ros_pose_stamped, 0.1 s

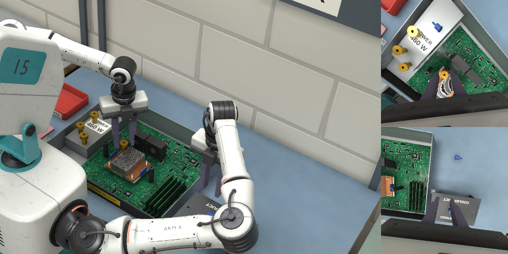R 428 -306 100, 0 0 -100, 3 -100 0, 34. L 453 16 56, 0 0 -100, 81 -58 0, 34. Base. Camera -529 -819 1265, 64 40 -66, 58 -81 7
right_pose: {position: {x: 0.4281, y: -0.3062, z: 0.0996}, orientation: {x: -1.000, y: -0.015, z: 0.000, w: 0.002}}
right_gripper: {position: 0.0340}
left_pose: {position: {x: 0.4531, y: 0.0162, z: 0.0556}, orientation: {x: 0.890, y: 0.456, z: 0.000, w: 0.002}}
left_gripper: {position: 0.0342}
base: {forward: 0.0000, left: 0.0000, turn_left: 0.000}

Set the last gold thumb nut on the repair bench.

right_pose: {position: {x: 0.4281, y: -0.3066, z: 0.0996}, orientation: {x: -1.000, y: -0.015, z: 0.000, w: 0.002}}
left_pose: {position: {x: 0.4527, y: 0.0164, z: 0.0555}, orientation: {x: 0.972, y: 0.236, z: 0.000, w: -0.003}}
base: {forward: 0.0001, left: -0.0001, turn_left: 0.000}
